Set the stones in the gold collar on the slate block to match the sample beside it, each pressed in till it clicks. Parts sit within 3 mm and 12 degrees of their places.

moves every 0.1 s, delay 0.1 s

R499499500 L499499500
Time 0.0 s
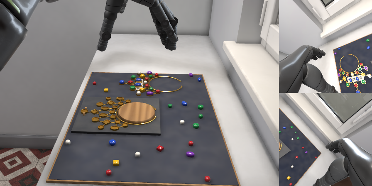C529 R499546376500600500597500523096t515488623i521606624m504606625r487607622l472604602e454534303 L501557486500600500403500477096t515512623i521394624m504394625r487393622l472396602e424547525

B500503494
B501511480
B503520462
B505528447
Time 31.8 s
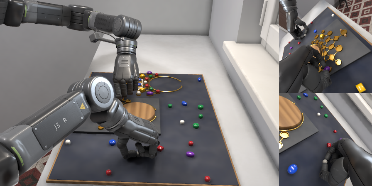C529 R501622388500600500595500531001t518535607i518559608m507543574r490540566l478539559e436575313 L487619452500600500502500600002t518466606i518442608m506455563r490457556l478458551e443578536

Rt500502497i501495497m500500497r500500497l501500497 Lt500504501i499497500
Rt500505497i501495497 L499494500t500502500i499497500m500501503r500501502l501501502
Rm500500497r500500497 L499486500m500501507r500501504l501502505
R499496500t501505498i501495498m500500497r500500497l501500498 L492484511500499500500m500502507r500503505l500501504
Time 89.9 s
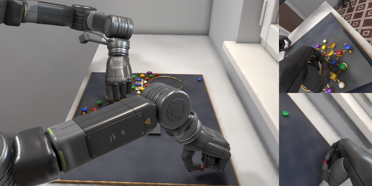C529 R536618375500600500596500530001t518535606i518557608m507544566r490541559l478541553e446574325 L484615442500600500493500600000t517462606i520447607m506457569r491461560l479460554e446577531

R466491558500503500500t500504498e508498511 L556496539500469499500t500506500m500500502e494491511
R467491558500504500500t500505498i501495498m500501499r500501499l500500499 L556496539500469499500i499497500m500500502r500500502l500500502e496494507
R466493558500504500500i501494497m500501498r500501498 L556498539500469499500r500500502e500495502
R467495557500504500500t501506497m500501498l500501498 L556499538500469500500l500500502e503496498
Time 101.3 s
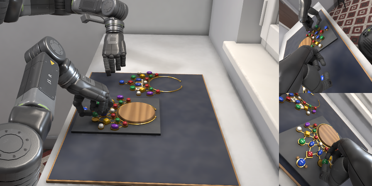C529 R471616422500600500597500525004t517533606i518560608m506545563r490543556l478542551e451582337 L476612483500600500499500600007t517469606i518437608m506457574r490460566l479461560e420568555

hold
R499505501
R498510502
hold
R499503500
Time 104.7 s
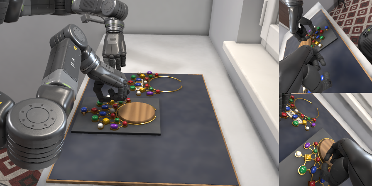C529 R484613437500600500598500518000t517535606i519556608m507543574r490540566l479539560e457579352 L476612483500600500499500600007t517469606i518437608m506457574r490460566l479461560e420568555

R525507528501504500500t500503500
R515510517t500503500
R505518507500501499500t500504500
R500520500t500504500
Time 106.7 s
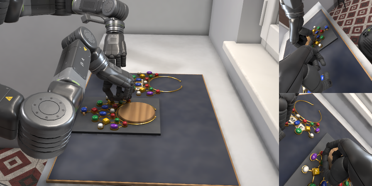C529 R487617443500600500599500514000t517541606i523549607m507544563r490542557l478541552e458581361 L476612483500600500499500600007t517469606i518437608m506457574r490460566l479461560e420569555

R489497485r499501499
R491506488
R494516493
R497518497r500501500e497507496
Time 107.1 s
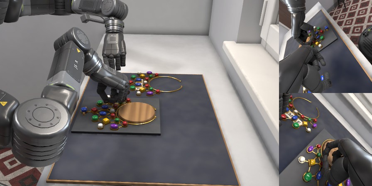C529 R483617439500600500599499514000t517541606i523549607m507545563r490543556l478541551e457582357 L476612483500600500499500600007t517469606i518437608m506457574r490460566l479461560e420568555

Rt501505497i497497498m500500499r500501499l500501499
R499505498t502507497i498495498
R500495498
R500489493
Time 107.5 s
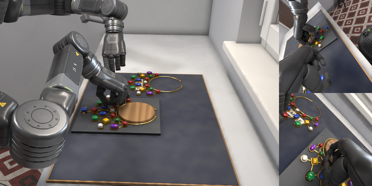C529 R483618439501600501599499514000t516541605i521550606m507545562r490543555l478542550e457583356 L476612483500600500499500600007t517469606i518437608m506457574r490460566l479461560e420569555

R498489488m500500501
R495493484i500494496r500500501l501499500
R494498483
R495506487
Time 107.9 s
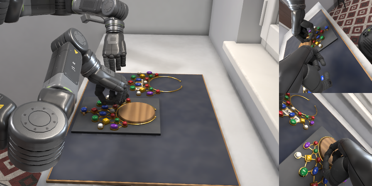C529 R483616434500600500599500514000t516541606i520550607m507545563r490543556l478542550e457581353 L476612482500600500499500600007t517469606i518437608m506457574r490460566l479461560e420569555

R497515492
R497517497
R498512498t502506498i501495498m500500499r500501499l500501500
R498505498t502508497i501493497r500500499e500499500
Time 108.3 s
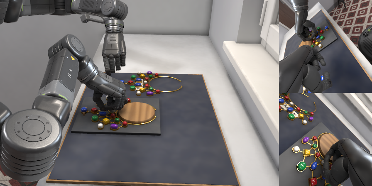C529 R482618432502600501599498514000t516540605i520551606m507545563r490543556l478542550e455584350 L476612483500600500499500600007t517469606i518437608m506457574r490460566l479461560e420568555

R499495499e503493501
R500490496
R501489491m500500501
R501493484l500499500
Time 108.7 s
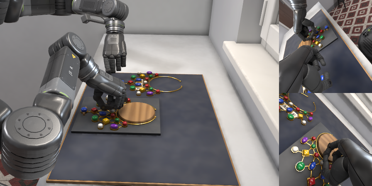C529 R482617431500600500599500514000t517541606i522550607m507545562r490543555l478542550e456582349 L476612483500600500499500600007t517469606i518437608m506457574r490460566l479461560e420569555

R501498482
R501506485
R499515492
R498517497
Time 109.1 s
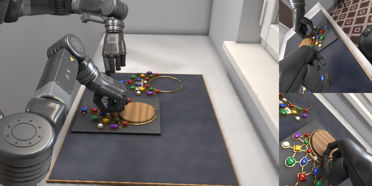C529 R483617426500600500599500514000t517541606i522550607m507545563r490543555l478542550e454581344 L476612483500600500499500600007t517469606i518437608m506457574r490460566l479461560e420568555

R498512499t502505498i499496498m500500499r500501499l501501500
R498505499t502507497i499494497r500501500
R499495499i499494498
R502490496r500500501
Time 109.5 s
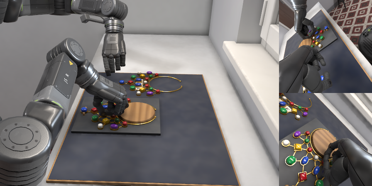C529 R483618426501600501599499514000t516541605i521550606m507545562r490544555l478542550e453583343 L476612483500600500499500600007t517469606i518437608m506457574r490460566l479461560e420568555

R505489490m500500501l500499501
R507493485
R507497484e496494486
R505505487
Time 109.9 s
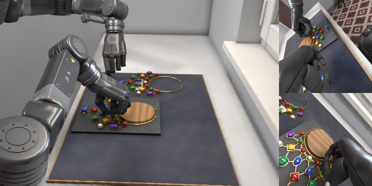C529 R485616422500600500599500514000t516541606i520550607m507545563r490544556l478542551e453581341 L476612483500600500499500600007t517469606i518437608m506457574r490460566l479461560e420568555

R502515493
R499518497t502505497i500495497m500500499r499500499l500501499
R498512499t502501500i500499500
R498505499t502504499i500497499m500499502r500499501l501499501
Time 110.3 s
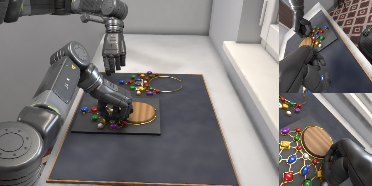C529 R486618420501600501599498514000t515540605i519550606m507545562r490544556l478542550e451582338 L476612483500600500499500600007t517469606i518437608m506457574r490460566l479461560e420568555

R499495499t503508498i501494498l501499502
R499490499i501493497m500500501l501500501
Rt503508497r500500499
R498494500
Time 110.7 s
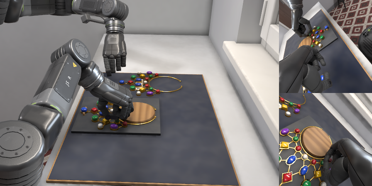C529 R487617420500600500599500514000t516541606i520550607m507545564r490543557l478542552e452581338 L476612483500600500499500600007t517469606i518437608m506457574r490460566l479461560e420569555

Rm500500499
Rt502507496
R500499499
R505498495l500500499
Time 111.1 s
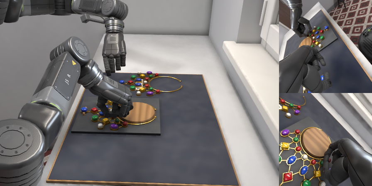C529 R486616420500600500599500514000t516541606i521550607m507545563r490543556l478542551e452581338 L476612483500600500499500600007t517469606i518437608m506457574r490460566l479461560e420568555

R510497491t502503498i499497498m500501498r500501498l500501498
R513498488t501501499i499499499m500500501r500500501l500499500
R512502489t501500499m500499503r500499502l501499502
R507511492i500499499m500499504r500499504l501498503e496501494
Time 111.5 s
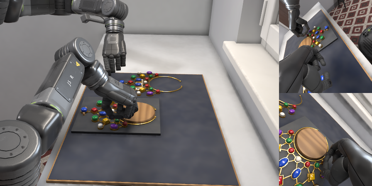C529 R490615417500600500599500514000t516540606i519551607m507545563r490543556l478542551e451580336 L476612483500600500499500600007t517469606i518437608m506457574r490460566l479461560e420568555

R501518496m500499504r500499503l501499503
R498515498
R498509498t501503500i500498500m500500502r500499502l500500502
R499499499t502506499i501495499r499500500l500500501
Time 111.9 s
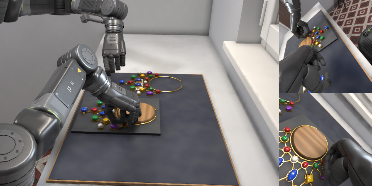C529 R492618416502600501599498514000t516540604i520551605m507544567r490542559l479540554e450580335 L476612483500600500499500600007t517469606i518437608m506457574r490460566l479461560e420568555

R498491498t502508498i501494498m500501498r500501498l500501499
R492489496m500500497l500501498
R485490493t502508496i501493496m500500497r500501497
R481496491m500501497l500501498
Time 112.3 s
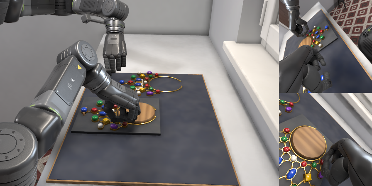C529 R490616415500600500599500514000t516541606i519551607m507544565r490542558l478541553e450580334 L476612483500600500499500600007t517469606i518437608m506457574r490460566l479461560e420569555

R483501491
R489511494i501493496r500501499
R494518496
R497515498
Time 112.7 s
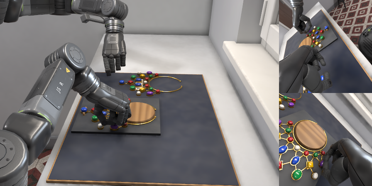C529 R485618412501600500599499514000t516541606i519550607m507545563r490543556l478542551e448581331 L476612483500600500499500600007t517469606i518437608m506457574r490460566l479461560e420568555

R497509499t502506497i501494497m500500499r500500499l500500499
R498500499t502508497i501493497e502496500
R498492501
R493489507
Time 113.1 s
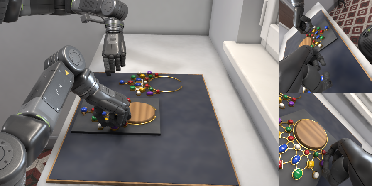C529 R485618412501600500599499513000t517541605i521550607m507545562r490543556l478542551e447581330 L476612483500600500499500600007t517469606i518437608m506457574r490460566l479461560e420568555

R487490514m500500501l501500500
R483496517
R485501516
R489510510
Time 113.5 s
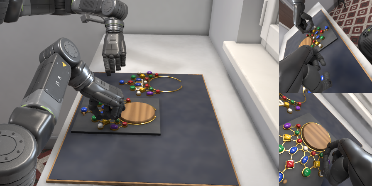C529 R480616417500600500599500514000t517541606i522550607m507545563r490543555l478542551e450580334 L476612483500600500499500600007t517469606i518437608m506457574r490460566l479461560e420568555

R494518503
R497515499
R498509498t502506498i498495498m500500499
R499500498t502507498i498494498
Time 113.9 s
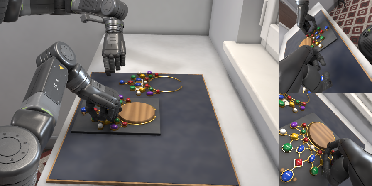C529 R479618419502600501599498514000t516541605i522550606m507545563r490543555l478542551e450583337 L476612483500600500499500600007t517469606i518437608m506457574r490460566l479461560e420568555

R500491500
R497489506t503507497e507493509
R494490516m500500501e510495517
R491496521i501493496e510499522
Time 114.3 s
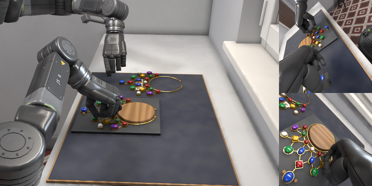C529 R478616421500600500599500514000t515541606i519550607m507545562r490543555l478542551e451582338 L476612482500600500499500600007t517469606i518437608m506457574r490460566l479461560e420568555

R492502520
R494510512t503507496
R496518504t502506497i497496498
R498515499t502504498i497499499m500500499
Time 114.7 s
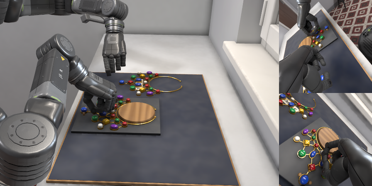C529 R476618428501600500599499514000t516541606i523548606m507545563r490543555l478542551e454583346 L476612483500600500499500600007t517469606i518437608m506457574r490460566l479461560e420568555

R498510497m500499500r500500501
R499500496t504506498i501494498m500499501l500499501
R500491500t504507497i501493497m500500501
R504489517
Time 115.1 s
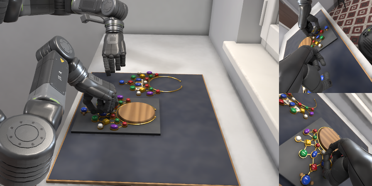C529 R476618428501600500599499514000t515541605i521550607m507544563r490543556l478541551e453584346 L476612483500600500499500600007t517469606i518437608m506457574r490460566l479461560e420568555

R509490535l500501500e513493536
R509496544t504508496m500500499r500500499e513494544
R509501541
R505510525
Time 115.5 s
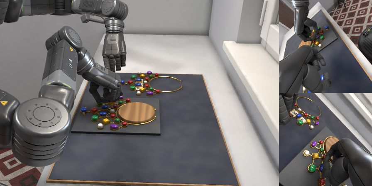C529 R479616441500600500599500514000t515541606i519550607m507545563r490543556l478542551e457582357 L476612483500600500499500600007t517469606i518437608m506457574r490460566l479461560e420568555

R501517508
R498515499
R498510498t503507497i501495497r499501499l501500499
R499500498t503508497i501493497
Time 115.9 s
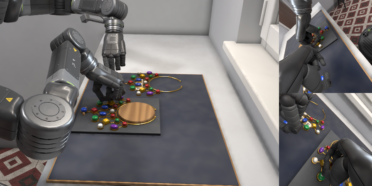C529 R480618445501600501599499514000t515541605i520550606m507545562r490543556l478542551e458583363 L476612482500600500499500600007t517469606i518437608m506457574r490460566l479461560e420568555

R501491500
R507489506
R513490512t503507496r500500501
R515496514
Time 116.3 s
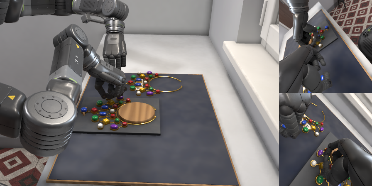C529 R482616447500600500599500514000t516541606i522550607m507545562r490544555l478542550e458582364 L476612483500600500499500600007t517469606i518437608m506457574r490460566l479461560e420569555

R514501513l500500501
R508510508e500500507
R502517502
R499514499t503505497i499496497m500501499r500500499l500500499
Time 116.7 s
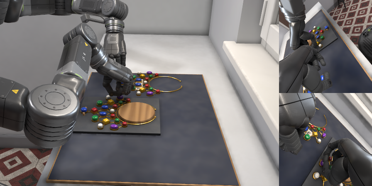C529 R486618452500600500599500514000t516541605i522550607m507545562r490544556l478542551e459581369 L476612483500600500499500600007t517469606i518437608m506457574r490460566l479461560e420568555

R498509498t502504499i498498499
R499500498t503507498i499495498m500500501r500499500l501499500
R500491498i500493498
R501490497t504508497l501500501
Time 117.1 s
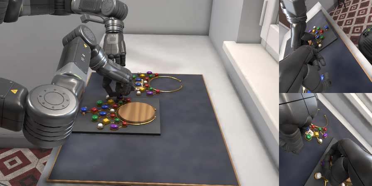C529 R486618452501600500599499514000t515541605i519550607m507545562r490543556l478542550e459581369 L476612483500600500499500600007t517469606i518437608m506457574r490460566l479461560e420568555

Ri501493496r500501500
Rt503506497i500495497
Rr500500501
Ri499496497m500500501
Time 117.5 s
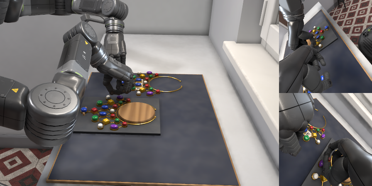C529 R486616452500600500599500514000t516541606i522549607m507545563r490543556l478542551e459580369 L476612483500600500499500600007t517469606i518437608m506457574r490460566l479461560e420568555

hold
Rl500499501
Rt502502499i500498499m500500498r500501498l500500499
R494498499t502501499i501499499m500499500r500499500l501500500
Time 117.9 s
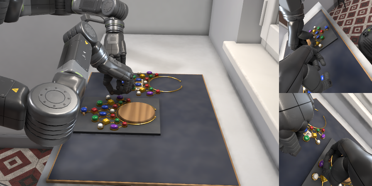C529 R486616452500600500599500514000t515541606i519551607m507545564r490543557l478541552e459580369 L476612483500600500499500600007t517469606i518437608m506457574r490460566l479461560e420568555

R485497499m500499502r500499502l501500502
R478498499t502501499m500499504l501499503
R475500499i500499499r500499502
R479506499m500500502r500499502
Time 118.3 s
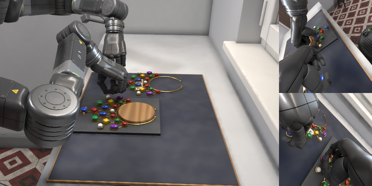C529 R481615451500600500599500514000t516540606i520551607m507544566r490542559l479541553e459581369 L476612483500600500499500600007t517469606i518437608m506457574r490460566l479461560e420568555

R487515499t501501499l500500501e497507499
R494518498e498506497
R498512498m500500501e499504498
R498505498t501504499i500497500
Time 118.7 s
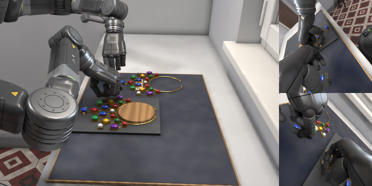C529 R477618451501600501599498513000t516540604i520551605m507544567r490541560l478541554e458583369 L476612483500600500499500600007t517469606i518437608m506457574r490460566l479461560e420568555

R499494499t502507498i501494499m500500499r500501499l500500499
R496489494m500500497r500501498l500500498
R491489486t502507497i500493497r500501497l500501498
R486493478i499494497m500500497l500501498
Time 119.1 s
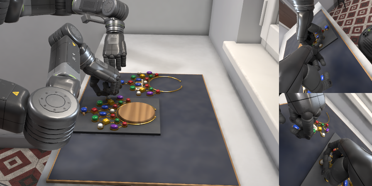C529 R476616450500600500599500514000t517541605i522550606m507544566r490542559l478541553e458583369 L476612483500600500499500600007t517469606i518437608m506457574r490460566l479461560e420569555

R485498477m500501498r500501498
R488506482t502507497
R493515490m500501499
R496518496r500500499l501500499
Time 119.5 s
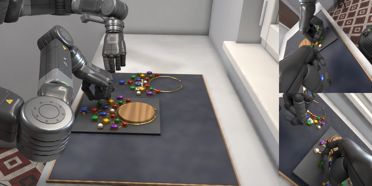C529 R472617443501600500599499514000t517541606i523549606m507545563r490543557l478542552e457584362 L476612482500600500499500600007t517469606i518437608m506457574r490460566l479461560e420568555

Rt501502499i497499500m500501498r499501498l500501498
R498505499t502505498i497497499m499500500r499500499l501500500e500499499
R500495498t503507497i498494498e503493501
R499490491499500501500m500499501l500500501e504488495
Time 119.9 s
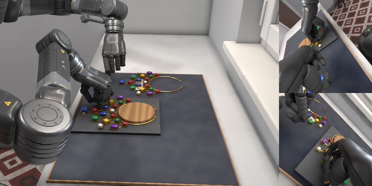C529 R471618443501600501599499514000t515541605i520551606m506545562r490543555l478542551e457585361 L476612483500600500499500600007t517469606i518437608m506457574r490460566l479461560e420568555

R496490482e503484484
R492493476e501484477
R491498474i501493496
R493505479
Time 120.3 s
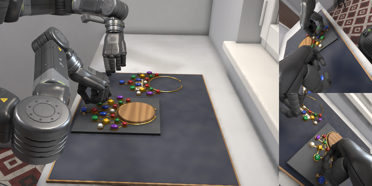C529 R470616436501600500599499514000t515541606i520550607m507545563r489543556l478542551e458580356 L476612482500600500499500600007t517469606i518437608m506457574r490460566l479461560e420568555

R496515488
R498517495
R498512499t502503499i497499500m500501498r500501498l500500499
R498505499t502505498i498497499m500501500r501500500l501500500
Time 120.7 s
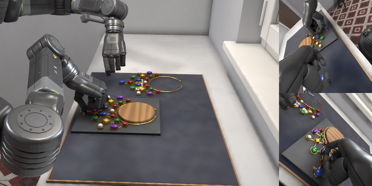C529 R469618432501600501599498514000t516541605i523549605m507545563r489543556l478542551e456581350 L476612483500600500499500600007t517469606i518437608m506457574r490460566l479461560e420568555

R499495499t503507498i499494498m500500501r500500501
R496490498r500500501
R489490499m500499500
R482493500t504508496m500500499e503497507
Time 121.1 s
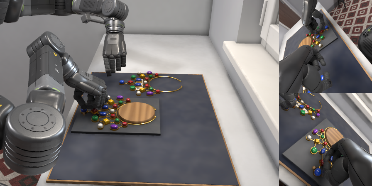C529 R468617432500600500599500514000t515541606i519550607m507545563r490543556l478542551e456581351 L476612483500600500499500600007t517469606i518437608m506457574r490460566l479461560e420569555

R480497501e503495507
R484505501e504492504
R490515500e501495501
R495518498t504506497i501495497m500500499r500501499l500500499e499501498
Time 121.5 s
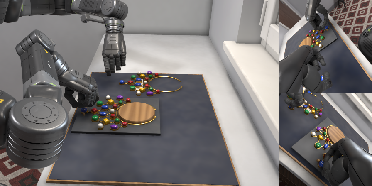C529 R461618433501600500599499514000t515541606i519550607m507545562r490543556l478542551e457579353 L476612483500600500499500600007t517469606i518437608m506457574r490460566l479461560e420568555

Rt503501499i500499499m500501500r500500499
R498505498t503504499i501496499m500500502r500499501l501499501
R499495499t504507498i501493498
R505490493m500499501r500500501
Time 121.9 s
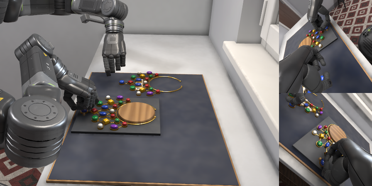C529 R461618432501600500599499514000t515541605i520550607m507545564r490542557l478541551e458578353 L476612483500600500499500600007t517469606i518437608m506457574r490460566l479461560e420569555

R514490483t503508497
R521494474t503508496i500493496m500500499r500501499l500501499
R522498471
R517505477t503506496i500495496
